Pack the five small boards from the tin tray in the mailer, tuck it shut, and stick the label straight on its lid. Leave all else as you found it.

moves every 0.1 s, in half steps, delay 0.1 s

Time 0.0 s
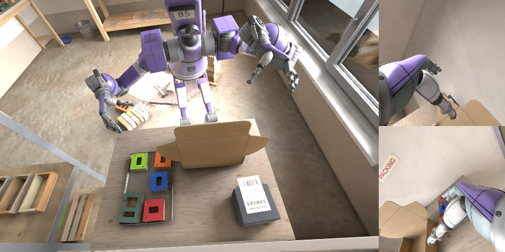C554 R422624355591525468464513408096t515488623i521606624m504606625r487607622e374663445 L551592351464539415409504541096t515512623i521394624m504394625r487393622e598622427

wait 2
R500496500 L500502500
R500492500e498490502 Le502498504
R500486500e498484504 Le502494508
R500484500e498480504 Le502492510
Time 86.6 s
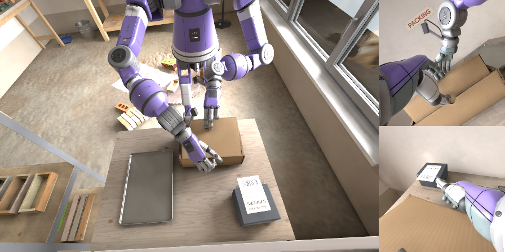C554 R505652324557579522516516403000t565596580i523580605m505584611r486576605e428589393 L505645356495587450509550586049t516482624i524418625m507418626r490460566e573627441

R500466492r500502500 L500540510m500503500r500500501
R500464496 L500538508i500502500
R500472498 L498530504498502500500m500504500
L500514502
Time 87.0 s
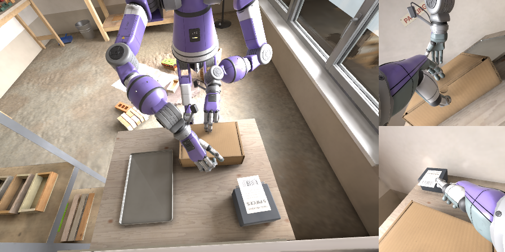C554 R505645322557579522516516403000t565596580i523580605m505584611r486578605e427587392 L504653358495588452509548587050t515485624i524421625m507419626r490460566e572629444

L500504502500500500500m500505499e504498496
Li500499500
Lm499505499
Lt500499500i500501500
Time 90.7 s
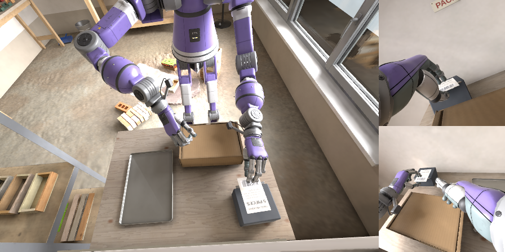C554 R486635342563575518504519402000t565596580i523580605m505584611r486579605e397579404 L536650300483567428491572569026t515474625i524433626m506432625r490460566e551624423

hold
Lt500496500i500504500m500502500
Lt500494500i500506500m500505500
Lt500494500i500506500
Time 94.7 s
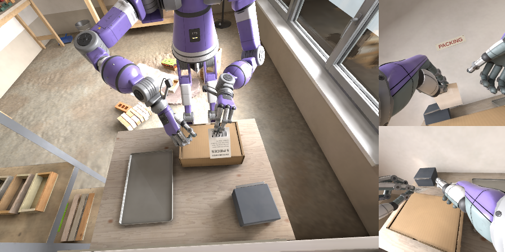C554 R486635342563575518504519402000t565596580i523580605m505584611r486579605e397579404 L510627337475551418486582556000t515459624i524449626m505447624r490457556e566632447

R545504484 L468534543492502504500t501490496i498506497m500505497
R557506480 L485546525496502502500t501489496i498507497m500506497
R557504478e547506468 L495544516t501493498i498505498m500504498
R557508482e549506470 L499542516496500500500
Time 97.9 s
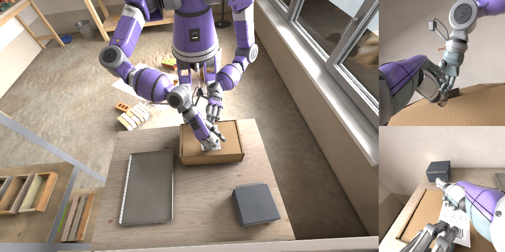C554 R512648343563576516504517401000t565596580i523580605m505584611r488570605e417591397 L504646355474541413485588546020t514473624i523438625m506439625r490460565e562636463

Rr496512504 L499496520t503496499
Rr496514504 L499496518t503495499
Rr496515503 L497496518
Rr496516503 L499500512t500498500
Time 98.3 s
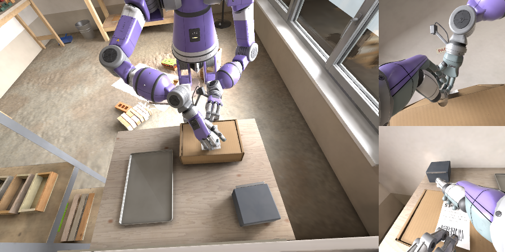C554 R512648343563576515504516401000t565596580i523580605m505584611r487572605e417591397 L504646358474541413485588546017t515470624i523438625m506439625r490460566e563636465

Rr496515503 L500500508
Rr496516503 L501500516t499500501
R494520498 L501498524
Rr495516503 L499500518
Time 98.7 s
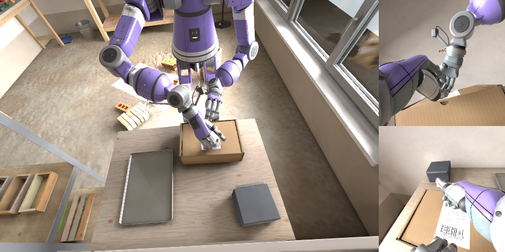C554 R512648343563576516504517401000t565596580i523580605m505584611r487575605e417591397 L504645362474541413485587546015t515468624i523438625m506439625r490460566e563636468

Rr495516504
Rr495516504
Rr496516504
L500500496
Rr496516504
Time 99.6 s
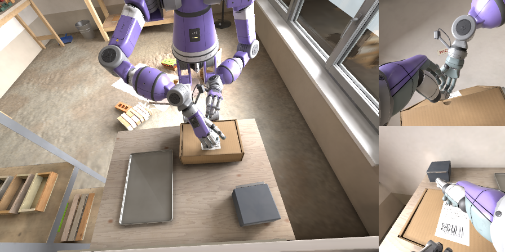C554 R512647345563576515504516401000t565596580i523580605m505584611r487586606e416591397 L505644366474541413485587546030t515476625i523430625m506430625r490460566e565635471

R496518542r496506503 L522490511
R498520546r496501503e485510513 L522490511
R500520548r496496502e487510511 L522490509
R500520550r496492502e487514513 L524490509
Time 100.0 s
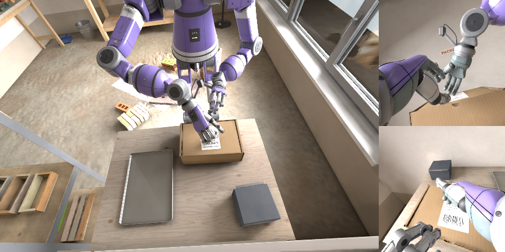C554 R511647352563576515505515401000t565596580i523580605m505584611r487597607e413592400 L509641369474541413485587546041t515481625i523425625m506425625r490460566e570633474

R500520548510502498500r496489502e487516515 L522490511
R500518548r497488502e489514516 L522488511
R500516540r497488501e491512512 L518492507
R499514524r498489500 L508498502
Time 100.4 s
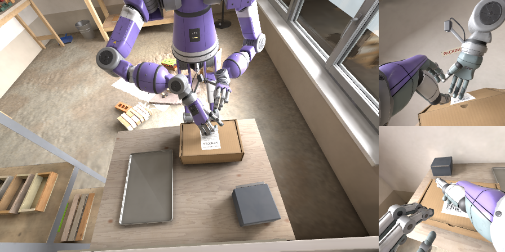C554 R511647360563576515504516401000t565596580i523580605m505584611r486586607e410595402 L514639371474541413485587546041t515481625i523425625m506425625r490460566e574631477

Rr499489500 L502500500
Rr500491500
L500500500
R500498504r499498500 L506494500t500505500i500495500m500495500
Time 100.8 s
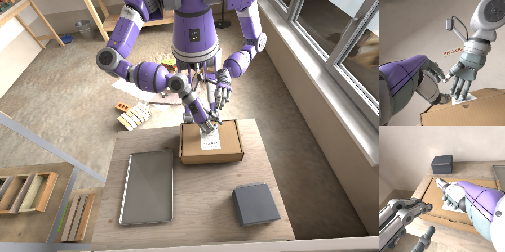C554 R511648362563576516504517402000t565596580i523580605m505584611r486575606e410595403 L515639371474541413485587546041t515481625i523425625m506425625r490460566e575631478

R500474504r499499500 L518482501t500511500i500490500m500489500
R486452501r499501500 L534474499502500500500t500515500i500485500m500485500
R460448494r501504499 L544470502508500500500t500517500i500483500m500483500
R436456491r502504499e445454516 L548470504514500501500t500517500i500483500m500483500
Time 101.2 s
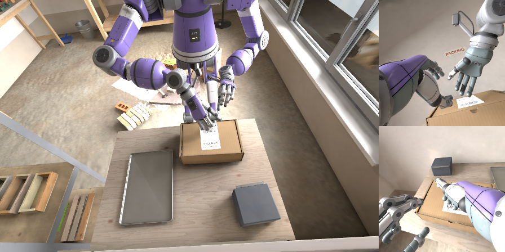C554 R509641362563575517504519402000t565596580i523580605m505584611r485574606e408593402 L520635371474542413485587547067t515494625i524412625m506412625r490460566e578629479

R422458489e439448523 L552466506518498501500t500516498i500485499m500484500
R418462488 L552466506518498499500
R419460486r500501500 L552468506518500499500
R418460488 L552470504518500501500
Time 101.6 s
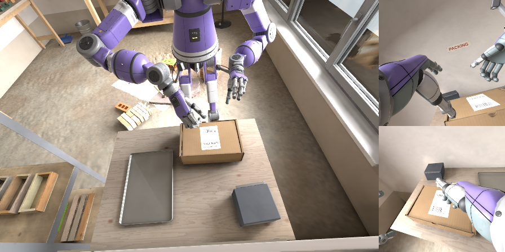C554 R493632360563575517504519402000t565596580i523580605m505584611r487578606e396583407 L530628373474553419485580557096t515511623i524394624m506394625r490460566e587623482

R418460488 L552468504518500501500
R436470491 L540476504514500501500
R468486495 L520488503508500500500
hold
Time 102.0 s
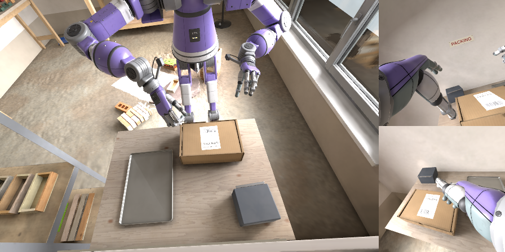C554 R479625358564575517504519402000t565596580i523580605m505584611r487578606e386575415 L539623374473561426484573566096t515512623i524394624m506394625r490460566e600611480

hold
hold
hold
hold
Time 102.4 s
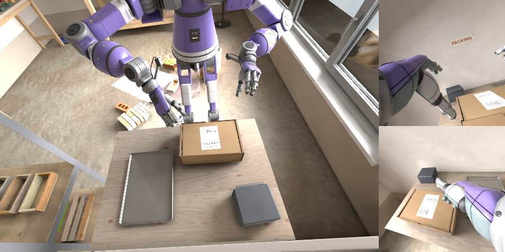C554 R479625357563575517504519402000t565596580i523580605m505584611r487578606e385575416 L540623374473562426484573566096t515512623i524394624m506394625r490460566e601610480

L500502500
hold
hold
L500502500
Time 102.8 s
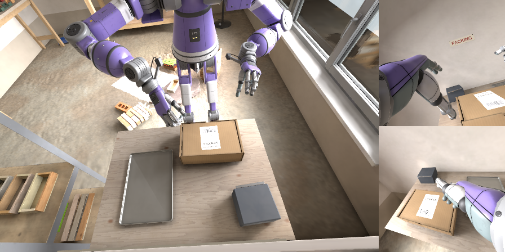C554 R479625357563575517504519402000t565596580i523580605m505584611r487578606e385575416 L540623374473562426484573566096t515512623i524394624m506394625r490460566e601611480

hold
hold
hold
hold
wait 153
done
